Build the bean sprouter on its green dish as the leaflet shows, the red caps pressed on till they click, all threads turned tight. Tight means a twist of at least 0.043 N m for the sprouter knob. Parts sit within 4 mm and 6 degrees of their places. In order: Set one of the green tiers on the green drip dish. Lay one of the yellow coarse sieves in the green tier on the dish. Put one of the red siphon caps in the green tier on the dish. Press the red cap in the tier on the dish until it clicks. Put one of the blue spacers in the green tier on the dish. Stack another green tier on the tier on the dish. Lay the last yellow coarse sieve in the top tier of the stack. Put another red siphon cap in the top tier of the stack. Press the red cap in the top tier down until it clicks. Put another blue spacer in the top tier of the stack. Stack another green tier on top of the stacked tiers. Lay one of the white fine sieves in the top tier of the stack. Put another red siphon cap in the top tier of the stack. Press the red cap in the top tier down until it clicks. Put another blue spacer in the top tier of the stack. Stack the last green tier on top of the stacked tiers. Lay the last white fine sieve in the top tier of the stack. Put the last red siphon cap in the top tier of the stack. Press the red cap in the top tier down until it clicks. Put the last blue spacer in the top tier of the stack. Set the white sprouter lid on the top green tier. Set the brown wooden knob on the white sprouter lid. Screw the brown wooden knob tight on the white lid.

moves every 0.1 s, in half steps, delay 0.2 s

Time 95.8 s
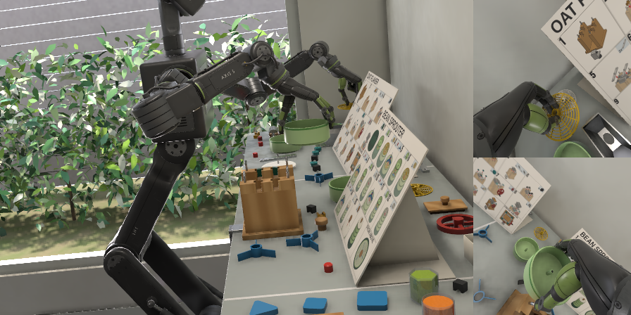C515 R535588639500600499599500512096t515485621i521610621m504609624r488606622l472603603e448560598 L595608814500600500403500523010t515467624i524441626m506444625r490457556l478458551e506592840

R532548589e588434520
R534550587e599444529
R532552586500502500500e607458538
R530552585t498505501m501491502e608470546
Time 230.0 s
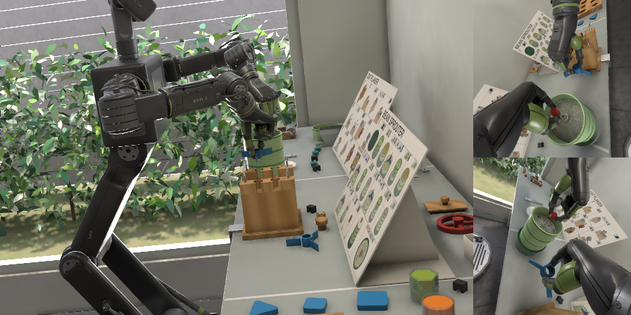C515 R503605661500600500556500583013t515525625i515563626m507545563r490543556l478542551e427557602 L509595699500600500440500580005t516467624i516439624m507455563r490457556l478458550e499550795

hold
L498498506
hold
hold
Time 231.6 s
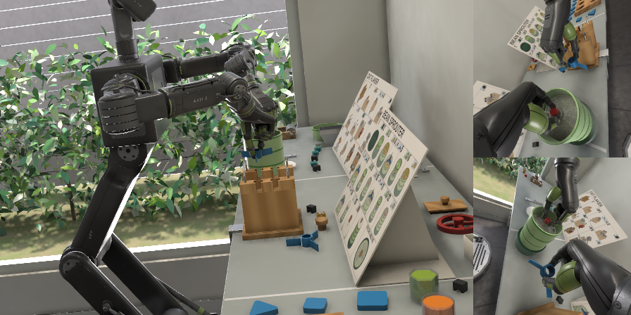C515 R503605661500600500556500583013t515525625i515563626m507545563r490543556l478542551e427557602 L508602699500600500440500580005t515467624i516439624m507455563r490457556l478458550e500555796

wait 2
L498500503t500496499i501505499
L498502503t500499500i500501500
Lt500502500i500498500
Lt500504500i500496500
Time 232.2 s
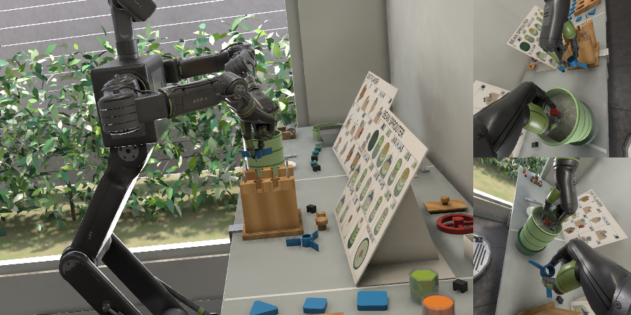C515 R503605661500600500556500583013t515525625i515563626m507545563r490543556l478542551e427557602 L508603699500600500440500580006t515467624i516439625m507455563r490457556l478458550e500554796

L499486502
L499474502t500504500m500500501r500500501l500500501
L500472500t500503500i499498500m500501505r500502504l500501503
L500478500t500503500m500500506r500501503l501503504
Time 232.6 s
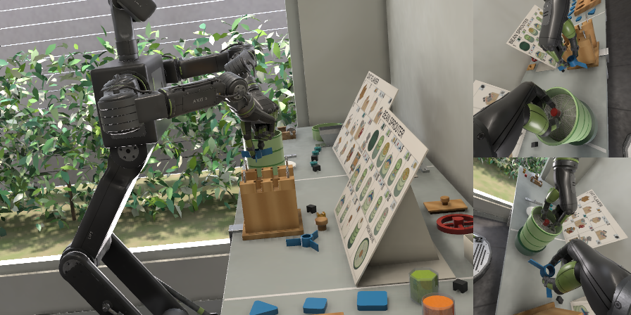C515 R503605661500600500556500583013t515525625i515563626m507545563r490543556l478542551e427557602 L508603699500600500440500580011t515471624i516435625m507455563r490457556l478458550e500554796

L500486500i499498500m500500506r500502506l500501504
Lm500500502r500500504l500501502
Lt500501501m500500502r500500504l500500502
Lm500500502r500500502
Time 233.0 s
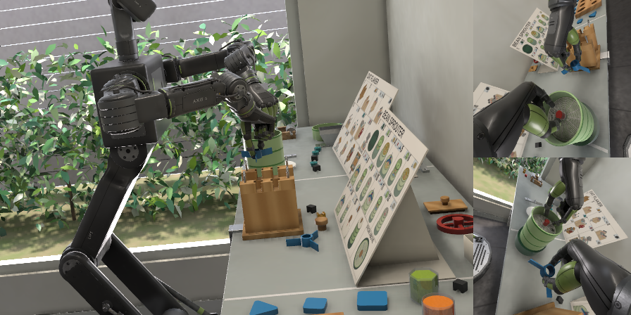C515 R503605661500600500556500583013t515525625i515563626m507545563r490543556l478542551e427557602 L509599699500600500440500580015t515474624i515433625m507456568r490458559l478460554e499552796

Lt500496500i500503500m500501505r500501503l501500504
Lt500494500
Li500503501
Lt500496500i500503500
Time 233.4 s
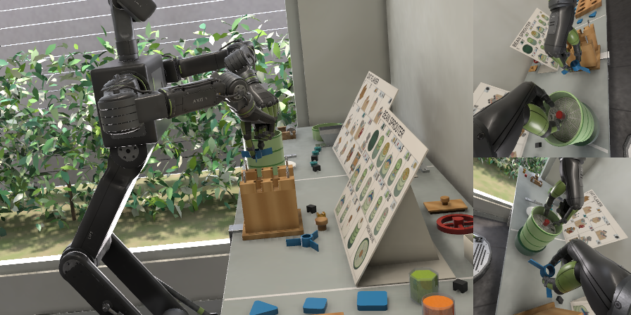C515 R503605661500600500556500583013t515525625i515563626m507545563r490543556l478542551e427557602 L509598699500600500440500580015t515474625i515432625m507456572r490459564l478461557e499552796

Lt500496500i500505500
Lt500496500i501506500
Lt500496500
Lt500496500i501505500
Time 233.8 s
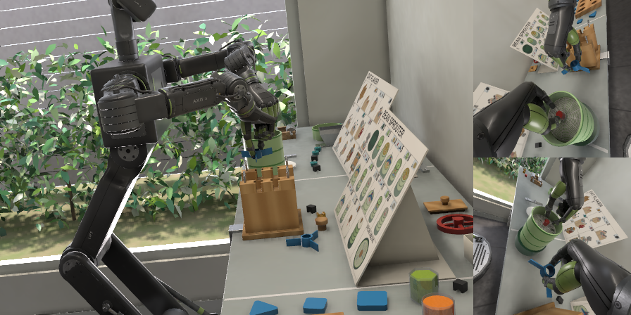C515 R503605661500600500556500583013t515525625i515563626m507545563r490543556l478542551e427557602 L509598699500600500440500580007t515468624i515436625m507457574r490460566l479461559e499552796

Lt500495500i500505500
Lt500495500i500505500
Lt500495500i501505500
Li501505500
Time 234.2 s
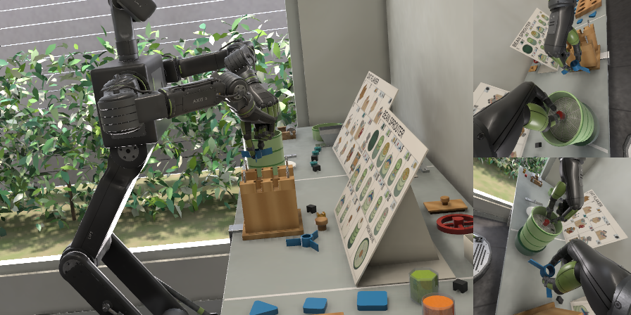C515 R503605661500600500556500583013t515525625i515563626m507545563r490543556l478542551e427557602 L509599699500600500440500580000t515463625i516443626m507457574r490460566l479461559e499552796

Lt500495498i501506498m500500499r500500499l500500499
L499502502t500495498i501506498m500500497r500500497l500500498
L499510502t500495498l500500497
L498514503m500500497r500500497
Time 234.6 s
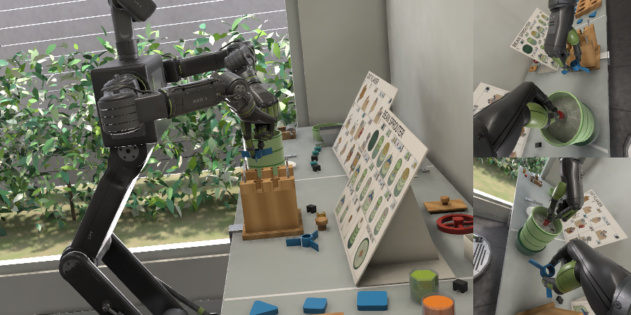C515 R503605661500600500556500583013t515525625i515563626m507545563r490543556l478542551e427557602 L509599699500600500440500580000t515459625i517447626m507457574r490460566l479461559e499552796

L498514503t500495499m500500497r500499498l500499498
L498516503r500499498
L499522502
L500528503m500499499
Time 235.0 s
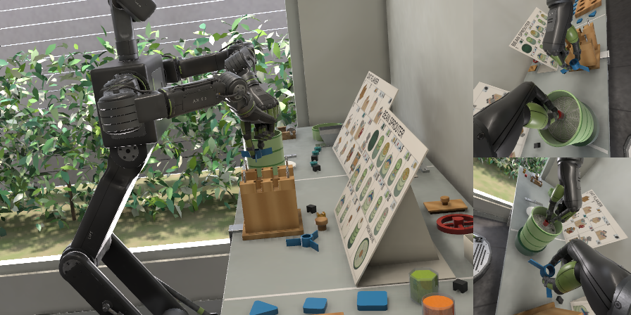C515 R503605661500600500556500583013t515525625i515563626m507545563r490543556l478542551e427557602 L509600699500600499440501580000t515459624i517448626m507457570r490460562l479460556e500553796

Rt500514496i502488496 L500534503
L500536503
hold
hold
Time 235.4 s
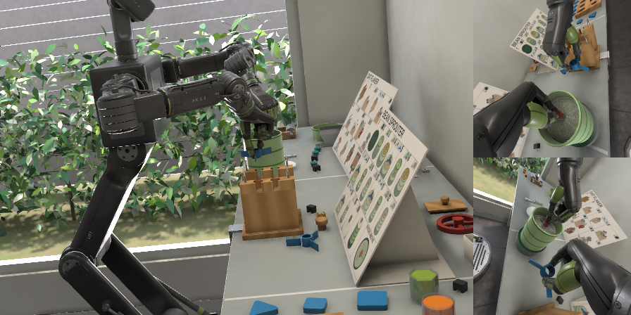C515 R502605662500600500556500583013t515525625i515563626m507545563r490543556l478542551e427557602 L508600699501600499440501580000t515458624i517447626m507456569r490459561l478460555e500554796

L502514504
L502498504t501501500i500501500m500500501r500500501l501501501
L500492503t501509500i499492500m500501504r500500502l501501503
L498490503t500515500i498485500m500500505r500502503l500502503
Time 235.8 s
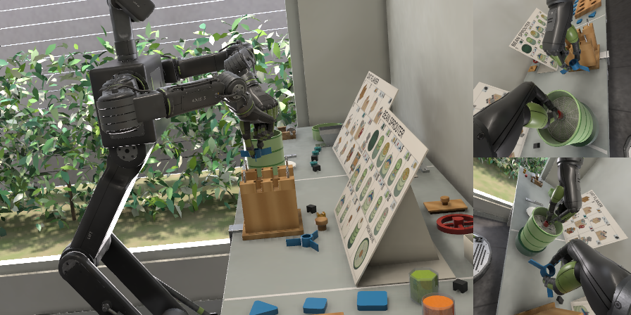C515 R502605661500600500556500583013t515526624i515563626m507545563r490543556l478542551e427557602 L508600699500600499440500580000t515458624i517447626m507456568r490459561l478460555e500554796

Lt500514500i498487499m500500505r500501503
L495494506m499500502l500500502
Lt500503500r500500502
L498500503r500500501
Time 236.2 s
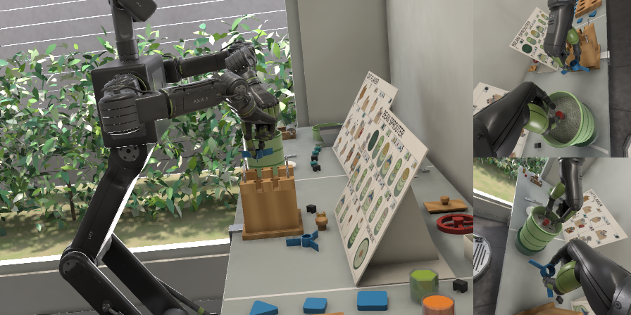C515 R503605661500600500556500583013t515526624i515563626m507545563r490543556l478542551e427557602 L509599699500600500440500580010t515471624i515435626m507456573r490460564l479462558e500553796

L499508502
Rt502513497 L499518502
L498520503
L498518503e500502500
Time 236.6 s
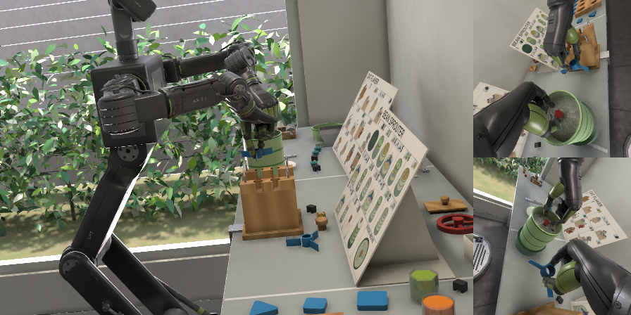C515 R503605661500600500556500583013t515526624i515563626m507545563r490543556l478542551e427557602 L509600699500600500440500580014t515474624i515433625m506456574r490460566l479461560e500553796

L499510502e500500500
hold
hold
hold
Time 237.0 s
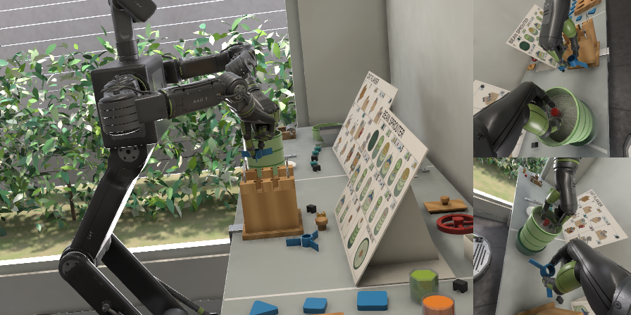C515 R503605661500600500556500583013t515526624i515563626m507545563r490543556l478542551e427557602 L509604699500600500440500580014t515474624i515433625m506456574r490460566l479461560e500555796

L498498503t500495500i500504500
hold
Lt500495500i500504500
Lt500496500i500504500
Lt500496500i500504500
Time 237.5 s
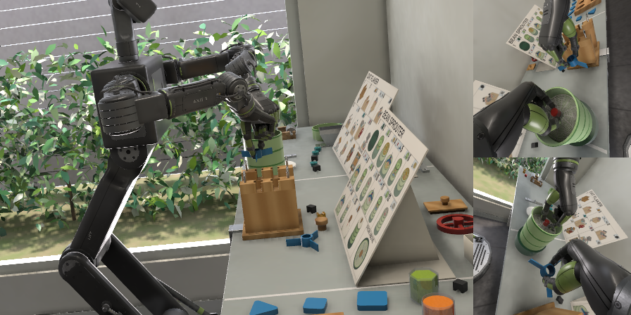C515 R503605661500600500556500583013t515526624i515563626m507545563r490543556l478542551e427557602 L509604699500600500440500580009t515470624i515436625m506457574r490460566l479461560e500555796

Lt500499500i500501500
Lt501495498i501505498m500500499r500499499l500500499
Lt501490497i502509497m500500497r500500497l500500497
Lt501489496i502510496l501500497
L498494503i501510497m500500497r500500497
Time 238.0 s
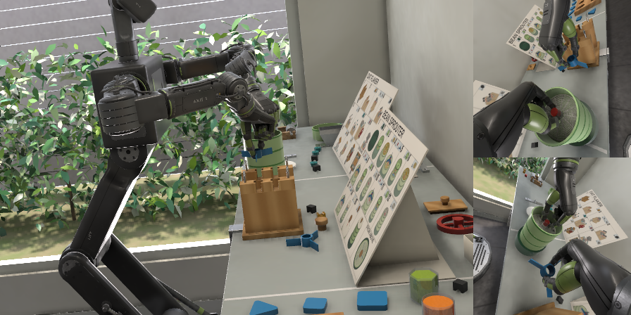C515 R503605661500600500556500583013t515526624i515563626m507545563r490543556l478542551e427557602 L509604699500600500440500580006t515468625i515438625m506457574r490460566l479461560e500555796

L498492503t501489497m500500497r500500497l501499497
Lm500500497
L498496503m500500497r500500497l500500498
Lm500500497r500500497l500500498
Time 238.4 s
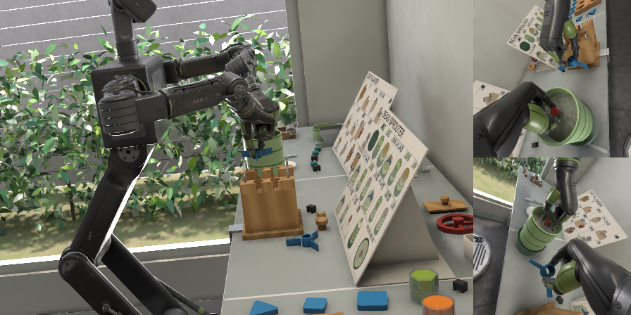C515 R503605661500600500556500583013t515526624i515563626m507545563r490543556l478542551e427557602 L509603699500600500440500580005t516467624i515439625m506456570r491460562l479461556e500555796

hold
L499496502i502511497m500500497r499499498l500499498
L499480502
L497464500
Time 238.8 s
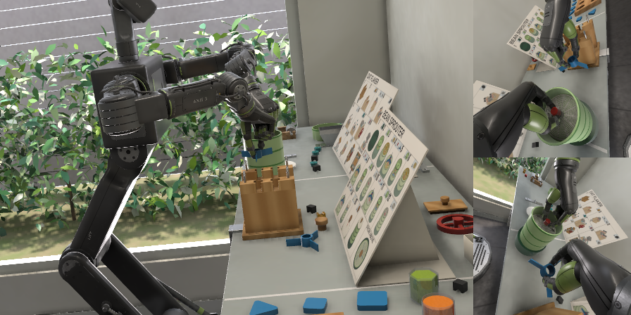C515 R503605661500600500556500583013t515526624i515563626m507545563r490543556l478542551e427557602 L508603699500600500440500580005t516467624i515438625m506456566r491460558l479460553e500554796

L497458500t500490497m500499498r500499499l500499499
L499460502
L498476503
Lr500498499
